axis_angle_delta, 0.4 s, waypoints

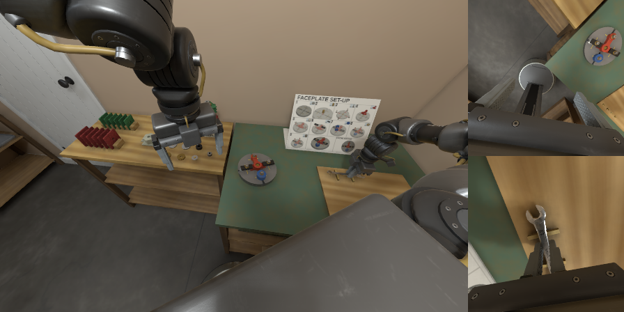R 293 -727 39, 3 -2 -100, -84 54 -3, 13. L 384 -45 389, 0 0 -100, 0 -100 0, 110. Base. Camera 122 -32 674, 60 -26 -76, -40 -92 0

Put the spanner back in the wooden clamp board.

right position: 0.0 0.0 -0.7; rotation: 0.61 -0.38 -0.69 0.3; gripper: 0.0
left position: 0.0 0.0 0.0
base: 0.0 0.0 0.0
